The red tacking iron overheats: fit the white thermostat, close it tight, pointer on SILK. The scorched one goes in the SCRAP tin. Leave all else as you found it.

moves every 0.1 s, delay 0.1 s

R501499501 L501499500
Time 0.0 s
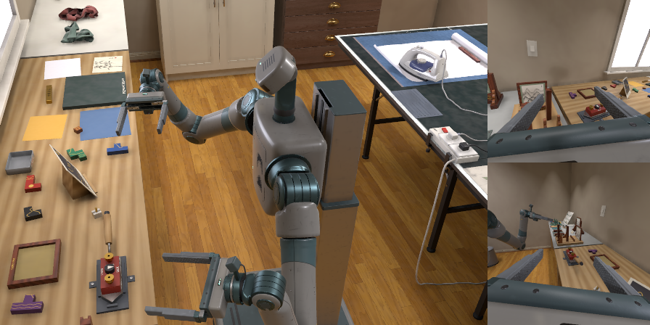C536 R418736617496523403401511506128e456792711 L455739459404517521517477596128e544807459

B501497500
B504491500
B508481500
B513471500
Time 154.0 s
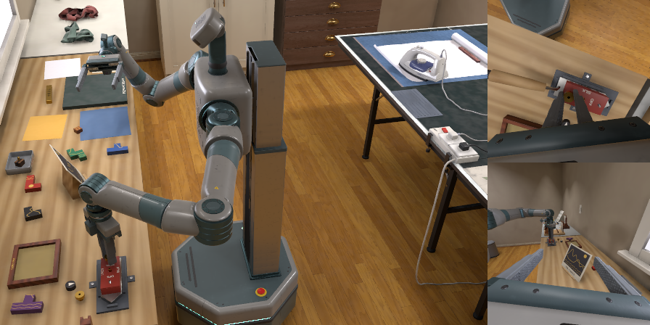C536 R364736693496523403401511506128e403791788 L406792528500600500566500425023e487728502

hold
hold
L501499501500502500500
L501499501500502500513
hold
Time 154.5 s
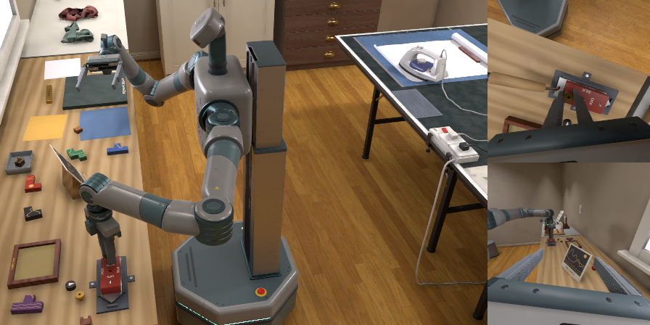C536 R364736693496523403401511506128e403791788 L406792528500600500564500423023e487728502

hold
hold
L500497500
L500494500
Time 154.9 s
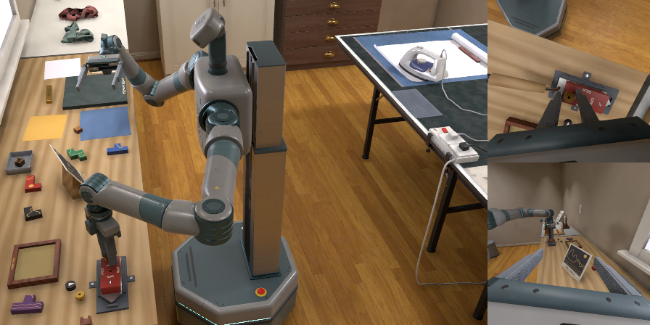C536 R364736693496523403401511506128e403791788 L406792528500600500563500422036e487728502

L500489501500498500500
L501482501500496500500
L498478496500483500503
L492476487500462500500
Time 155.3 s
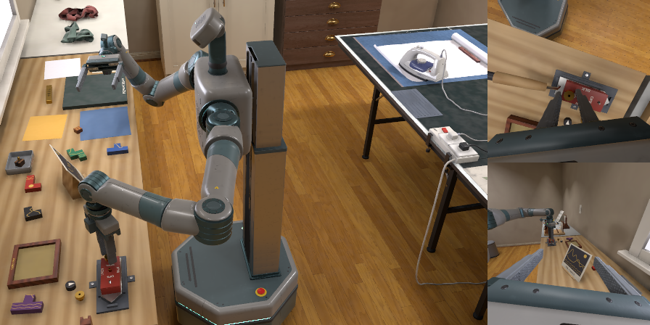C536 R364736693496523403401511506128e403791788 L406789528500600500565500424036e487728502

L486479480500443500500e488493501
L483486475500432500500e486494502
L482493474500428500500e486496501
L482498474499427500500e485497502
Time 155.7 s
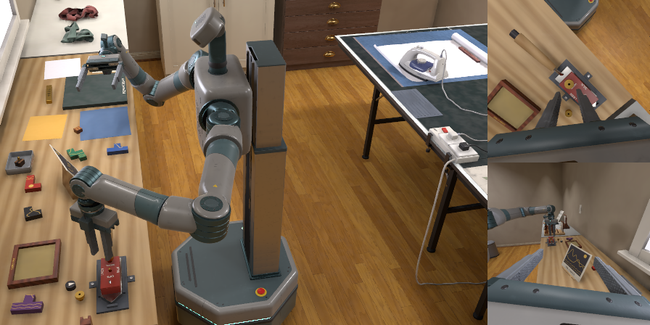C536 R364736693496523403401511506128e403791788 L402782522500600500595500469039e484726502

L483502475499426500500
L483505475499426500500
L484508476499426500500
L484512476499426500500
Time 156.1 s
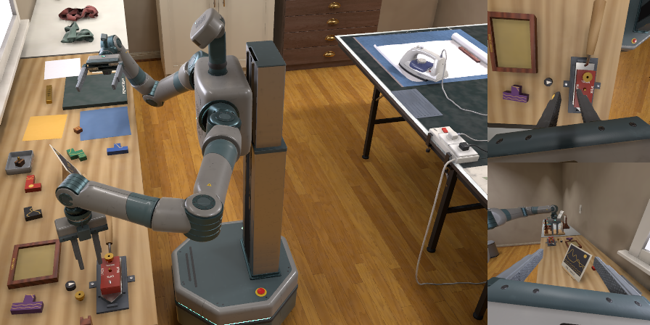C536 R364736693496523403401511506128e402792788 L396783513500600500586500552039e480725502

L484516478499426501500
L486522480499426501500
L489524484499432501500e490504502
L493525489499443500500e492504501
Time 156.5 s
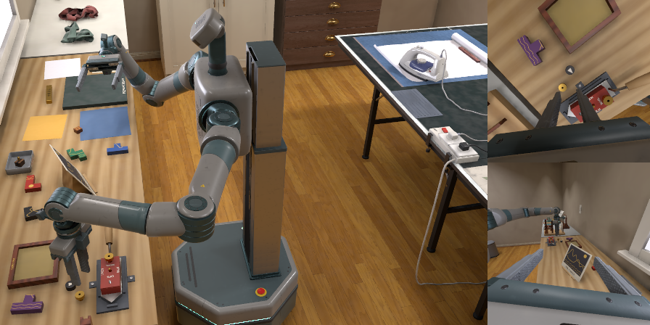C536 R364736693496523403401511506128e402791788 L391788505501600500516500599039e475727503

L496519494500460500500e495503501
L499512498500478500500e497502501
hold
hold
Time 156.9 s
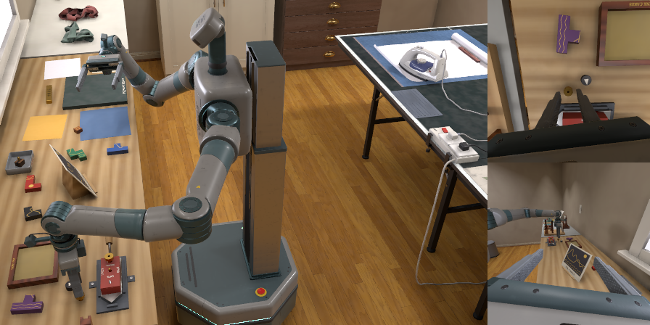C536 R364736693496523403401511506128e403791788 L389796502501600501463500593039e473728503

hold
hold
L501505499499500501500
L502511499
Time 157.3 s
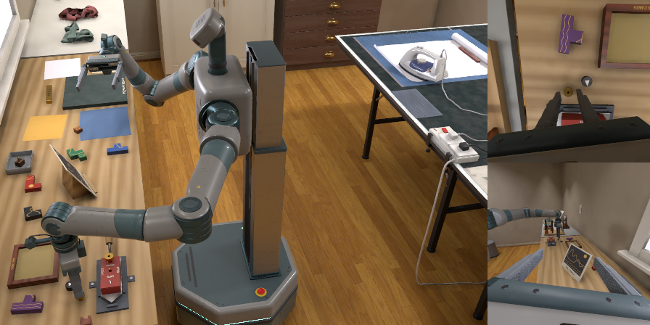C536 R364736693496523403401511506128e403791788 L388796502501600500461500592039e473728503

L502517499
L501518500
L501516500
L501511500
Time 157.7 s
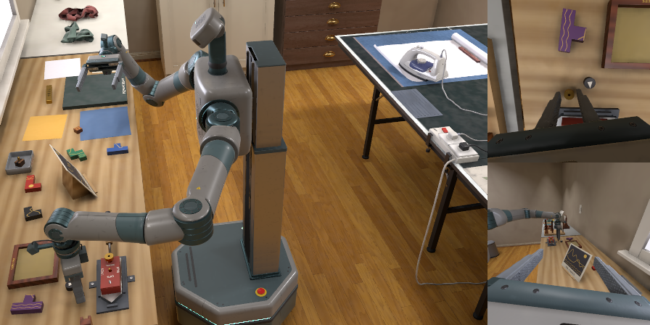C536 R364736693496523403401511506128e403791788 L389802501500600500461500592039e474729503

hold
L501502501500500501475
hold
hold
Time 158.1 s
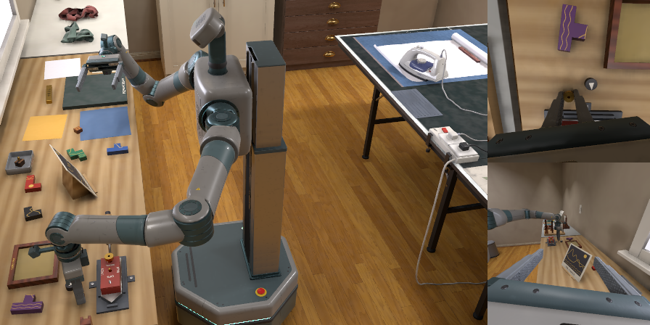C536 R364736693496523403401511506128e403791788 L389804501500600500461500592024e474730503

L500499501500500500500
hold
L501497501
L501493500500499500500
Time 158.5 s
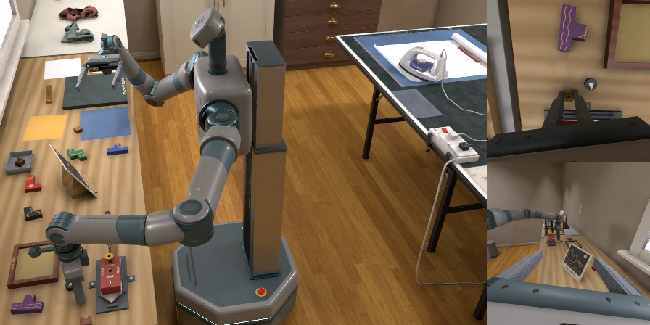C536 R364736693496523403401511506128e403791788 L389804501500600500461500592024e474730503

L502487500500491500500
L502482501500480500500
L506476502500463500500
L509471503500448500500
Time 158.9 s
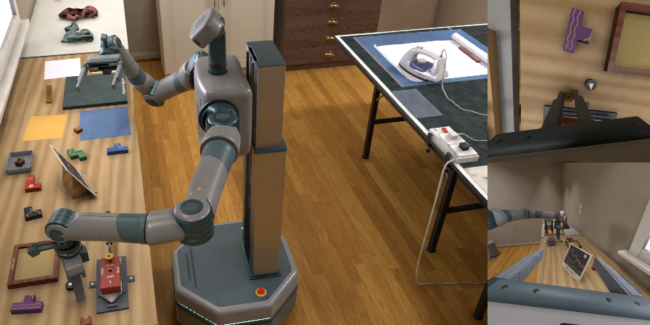C536 R364736693496523403401511506128e403791788 L389801501500600500449500586024e474729503

L514470504500438500500
L518472505500434500500
L521476505500432499500
L523479506500431499500e517494499
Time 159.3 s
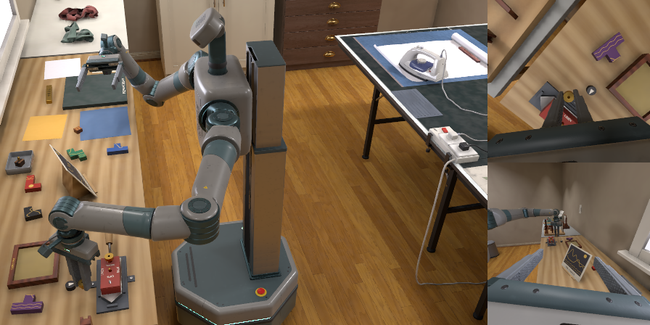C536 R364736693496523403401511506128e403791788 L394791503499600499405500532024e478728503

L525483506500431499500
L528486506500431500500
L531491507500431500500
L533496508500433500500
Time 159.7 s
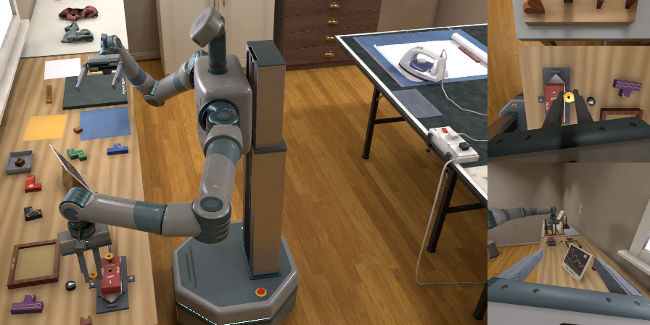C536 R364736693496523403401511506128e403791788 L402786504500600499411500454024e485726502

L528503507501443499500
L520508505501457500500
L511507503501474500500
hold
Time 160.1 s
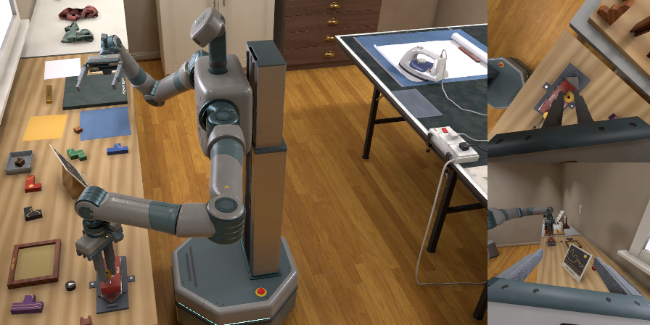C536 R364736693496523403401511506128e403791788 L410787507500600500455500411024e494727502

hold
hold
hold
L500500501
L499501501499500500500
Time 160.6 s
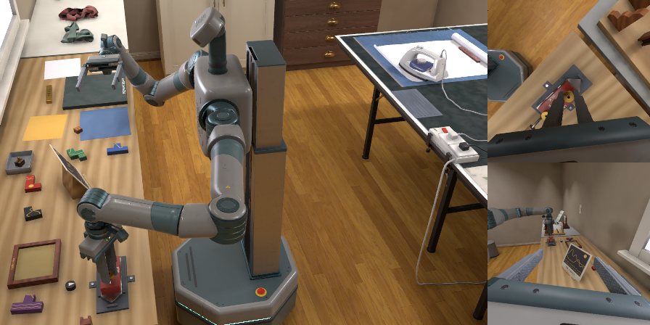C536 R364736693496523403401511506128e403791788 L411788507500600500461501408024e496727502

L499503501
L499504501
L500504501
L501504501
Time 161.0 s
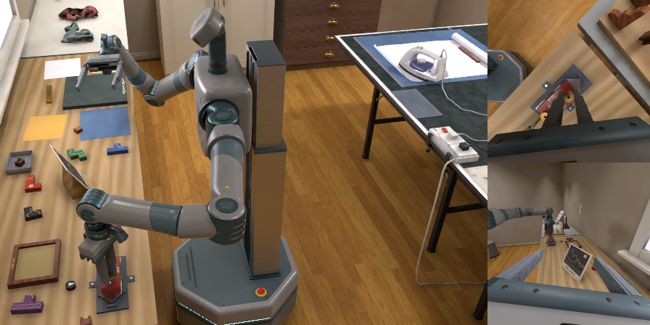C536 R364736693496523403401511506128e403791788 L411790507501600500461500408024e495727502

L501503501
L501503500500504500500
L501501501500523500500
L501500501500546500500
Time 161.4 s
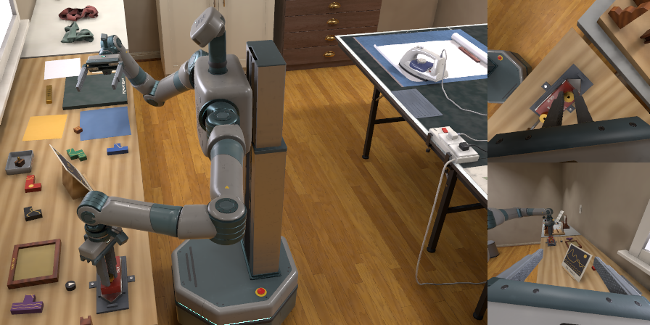C536 R364736693496523403401511506128e403791788 L411791507501600500458500409023e495728502

L501500501500563501500
L501500501500570501500
L502500501501572501500
L502500501501572500500
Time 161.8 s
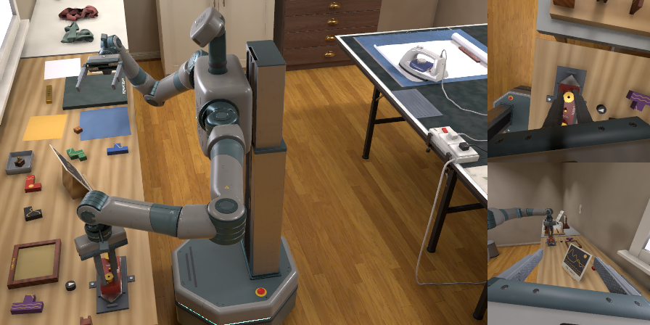C536 R364736693496523403401511506128e403791788 L410791507500600499410500457023e495728502

L502500500501572500500
L502500500500572500500
L502500500500573500500
L502500500501573500500
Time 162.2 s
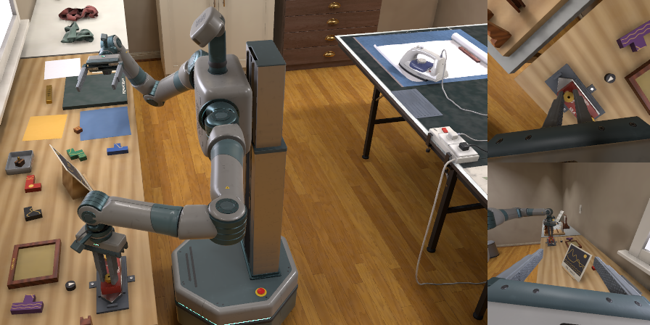C536 R364736693496523403401511506128e403791788 L411791507500600499408500539023e495728502

L501500500501573500500
L501500500500573500500
L501500500500573500500
L501500500500572500500
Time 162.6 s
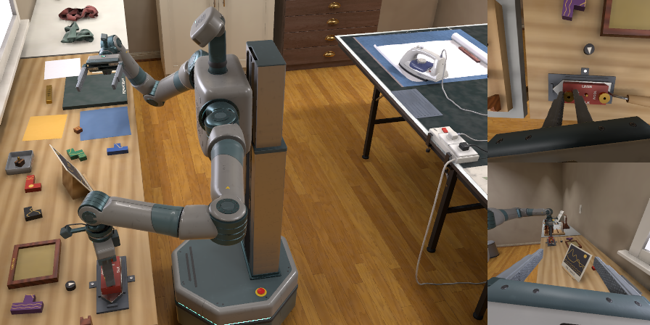C536 R364736693496523403401511506128e403791788 L411791507499600500469500595023e496728502

L501500500500572500500
L501500499500573500500
L501500499500573500500
L501500499500573500500
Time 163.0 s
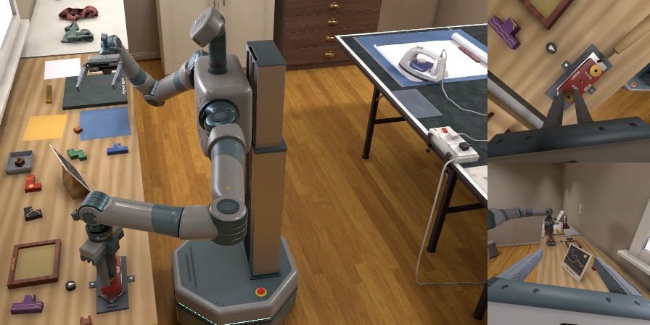C536 R364736693496523403401511506128e403791788 L411791507499600500551500586023e496728502

Re498500499 L501500499500572500500e497497500
L500500499500572500500
L500500500500575500500
L500500500500578500500
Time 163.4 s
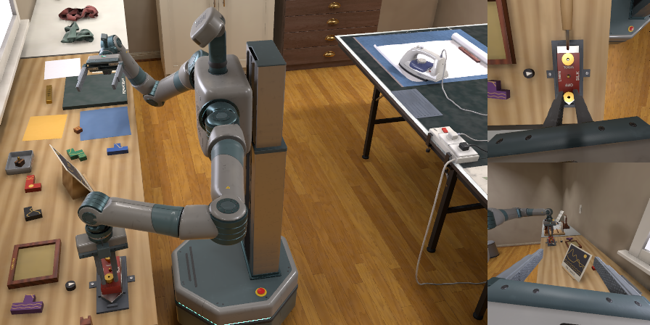C536 R364736693496523403401511506128e403791788 L411791507500600501597500523023e496728502

L500500500500576500500
L500500500500574500500
L500500500500573500500
L500500500499573500500
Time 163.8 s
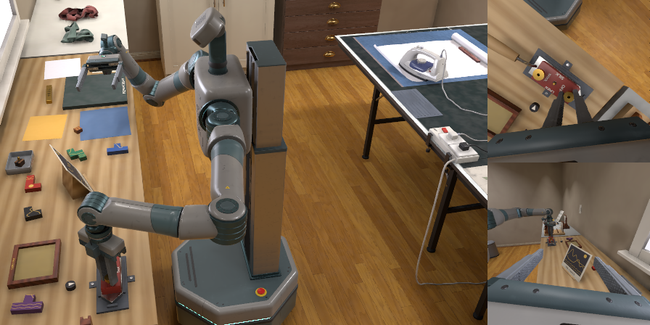C536 R364736693496523403401511506128e403791788 L411791507500600501579500439023e495728502

L500500500499572500500
L500500500500556500500
L500500500500533500500
hold
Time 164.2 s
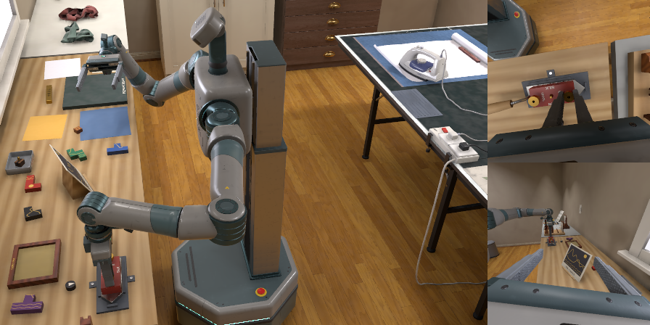C536 R364736693496523403401511506128e403791788 L411791507501600501517500401023e495728502

hold
hold
hold
L500500500499476500512
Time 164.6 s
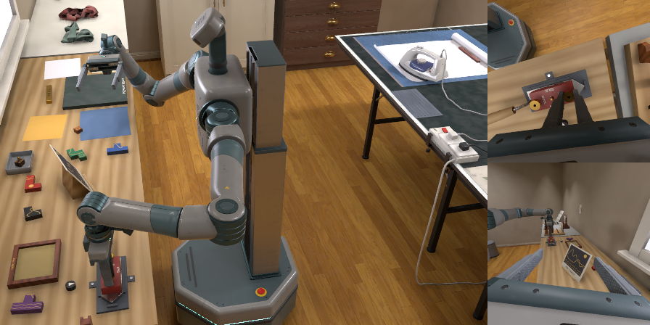C536 R364736693496523403401511506128e403791788 L411791507501600500509500400023e495728502

L501499500499452500500
L501499500500435500500
L501498501500429500500
L501498501500427500500
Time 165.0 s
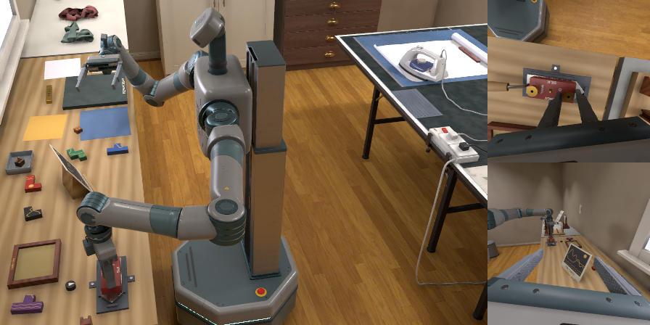C536 R364736693496523403401511506128e403791788 L411791506501600500558500419035e495728502

L501499501500427500500
L500499501500427500500
L501499501500427500500
L501499501500426500500
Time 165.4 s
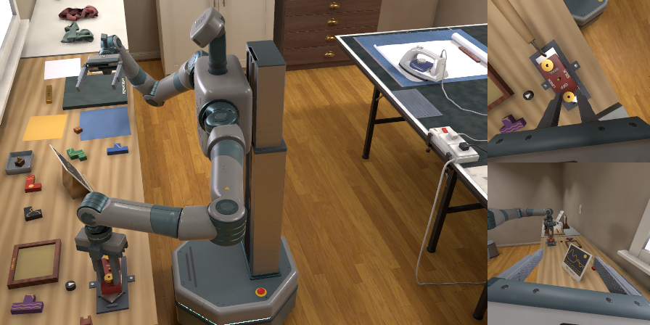C536 R364736693496523403401511506128e403791788 L411791507500600501600500490035e495729502

L501498501499426500500
L500498500499426500500
L501499500500427500500
L501499501500427501500
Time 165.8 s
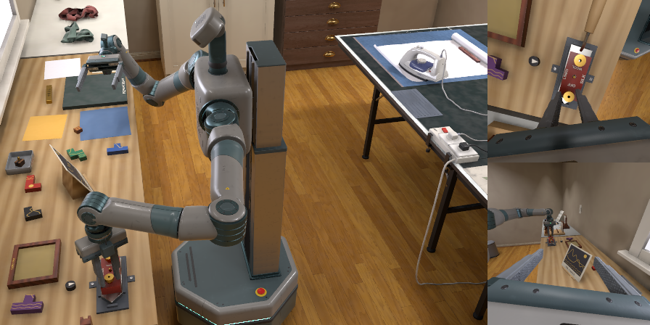C536 R364736693496523403401511506128e403791788 L411791506500600500572500569035e495729502

L501499501500427501500
L501499501500427500500
L501499501500427500500
L500499501500427500500
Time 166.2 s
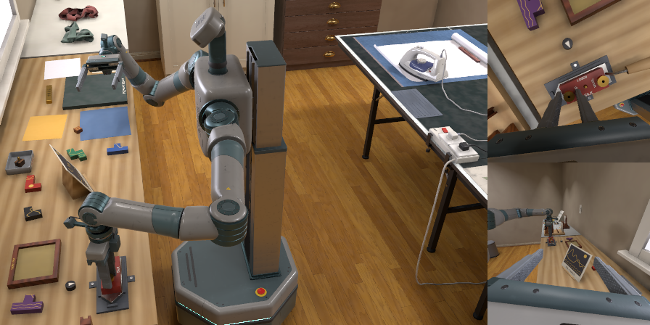C536 R364736693496523403401511506128e403791788 L411791506500600500496500600035e496729502

Re500500500 L500499501500426500500e497497500
L501499501500426500500
L501498500500425500500
L501498500500425500500
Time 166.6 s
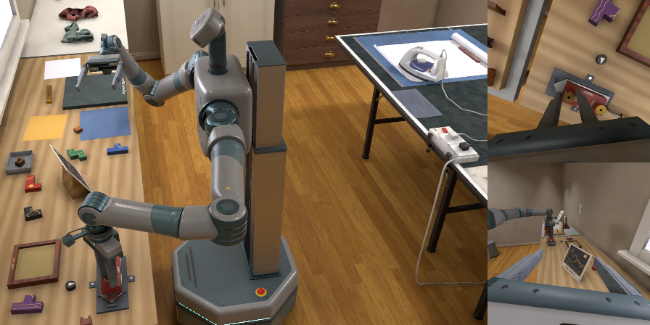C536 R364736693496523403401511506128e403791788 L411791506500600500422500563035e496728502

L501499501500426500500
L501499501500427500500
L501499501500427499500
L501499501500430500480
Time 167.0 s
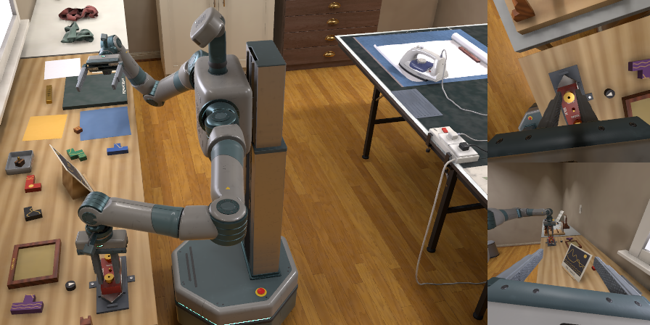C536 R364736693496523403401511506128e403791788 L411791506500600500402500481035e496728502

L500499501500465500500
L501499501500511500500
L501499501500548500500
L501499501500566500500
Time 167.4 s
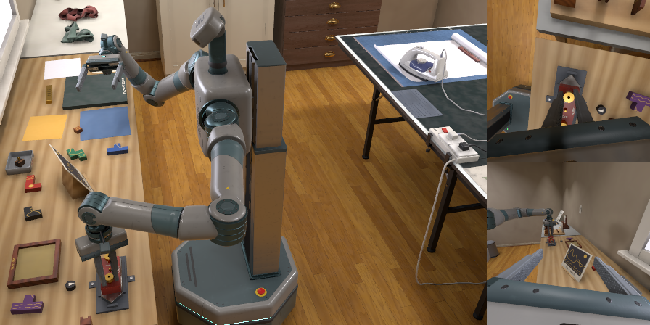C536 R364736693496523403401511506128e403791788 L411791506500600500411500454025e496729502

L501499501500572500500
L501499501500573500500
L501499501500573500500
L501499501500573500500
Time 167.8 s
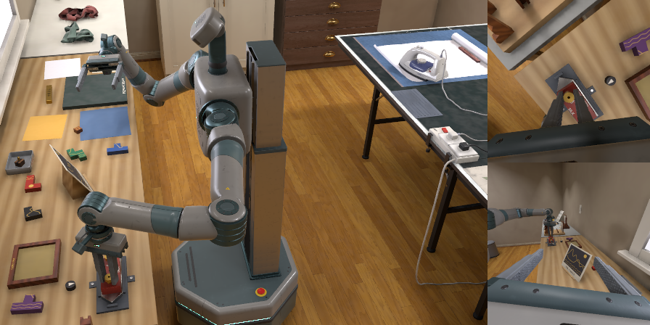C536 R364736693496523403401511506128e403791788 L411791506500600500406500534025e496729502

L501499501500574500500
L501499501500574500500
L501499501500574500500
Re499500499 L501499500500573500500e499497500
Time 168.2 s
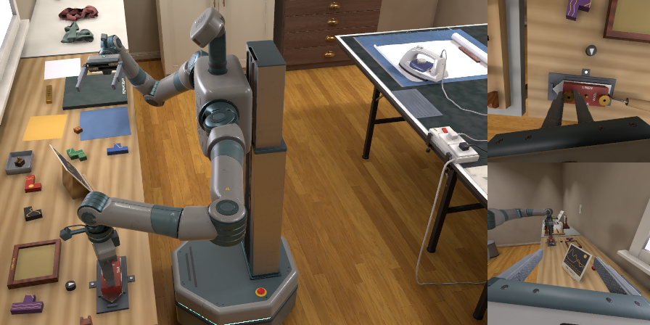C536 R364736693496523403401511506128e403791788 L410791507500600500464500593025e495729502

L501499500500573500500
L501499500500574500500
L501499500500575500500
L501499500500574500500
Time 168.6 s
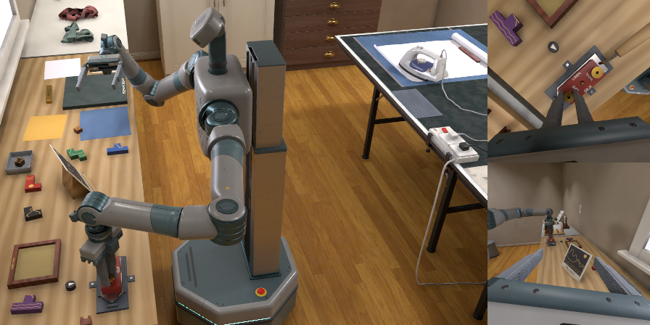C536 R364736693496523403401511506128e403791788 L410791507500600500546500589025e495728502

L501499500500574500500
L501499499500574500500
L501499499500574500500
L501499499500573500500
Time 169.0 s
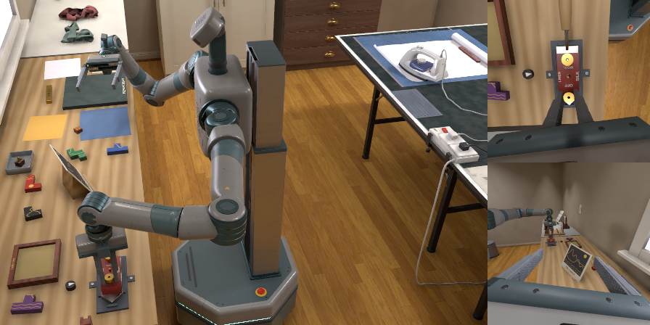C536 R364736693496523403401511506128e403791788 L411791507500600500597500523025e495729502

L501499499500573500500
L501499499500573500500
L500499499500573500500
L500499499500573500500
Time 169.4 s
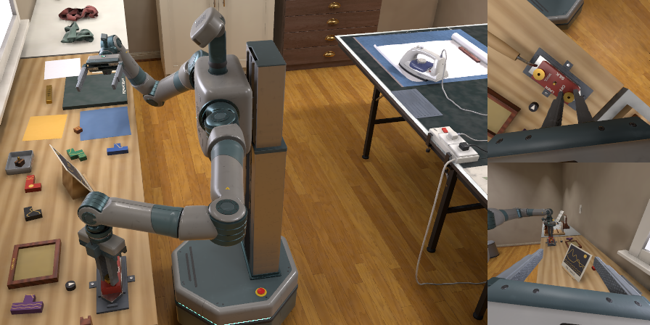C536 R364736693496523403401511506128e403791788 L411791507500600500581500441025e496729502

L500499499500573500500
L500499499500559500500
L500499500500536500500
hold
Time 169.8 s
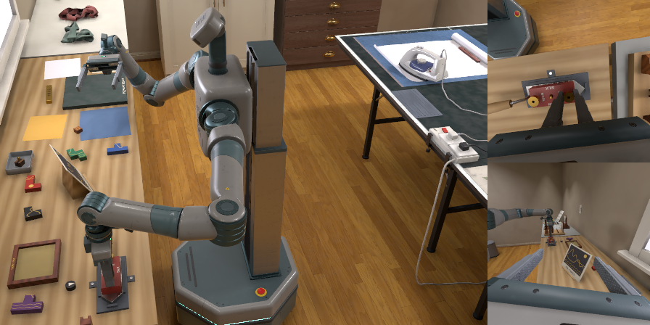C536 R364736693496523403401511506128e403791788 L411791507501600500517500402025e495729502

L500499500
hold
hold
L500499500500476500511
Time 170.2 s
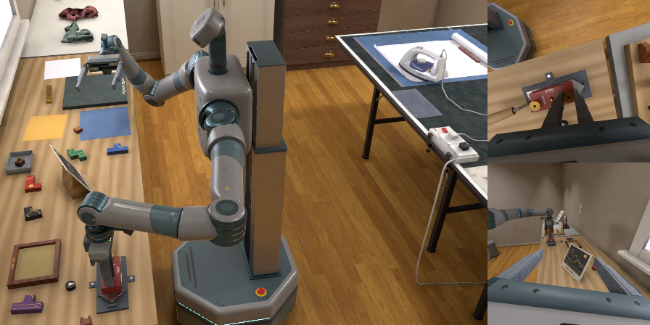C536 R364736693496523403401511506128e403791788 L411791507501600500509500400025e495729502

L500499500500452500500
L500499500500434500500
L500499501500429500500
L501499501500427500500
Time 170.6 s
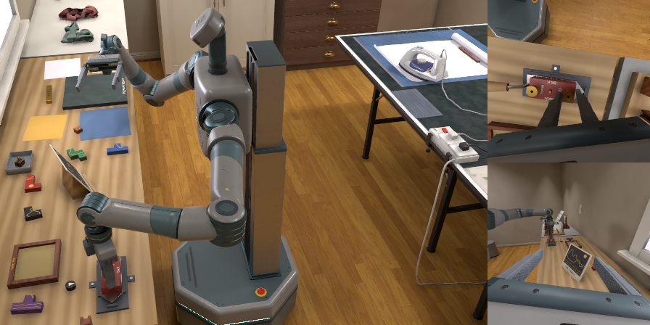C536 R364736693496523403401511506128e403791788 L411791506501600500558500419036e495729502

L501499501500427500500
L501498501499427500500
L501498501499427500500
L501499501500427500500
